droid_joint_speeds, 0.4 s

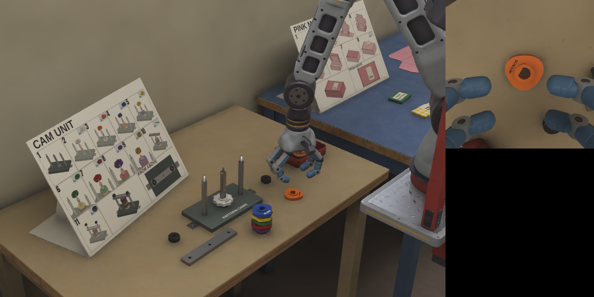R joints -32 27 137 -2 17 -32, 604 192 834, 0 -1 -100, 42 91 -1, 48, tips 19 -32 131, 18 32 131, -18 31 130, -18 -32 131. Torso joints 394. Base. Camera -291 1374 1746, 61 -62 -49, -71 -70 1

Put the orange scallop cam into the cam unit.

[-0.05, 0.01, 0.00, 0.02, 0.00, 0.08, 0.62, 0.000, 0.000, 0.000, 0.000, 0.000, 0.000, 0.000, 0.000, 0.000, 0.000, 0.000, 0.000, 0.000, 0.000, 0.000, 0.000]
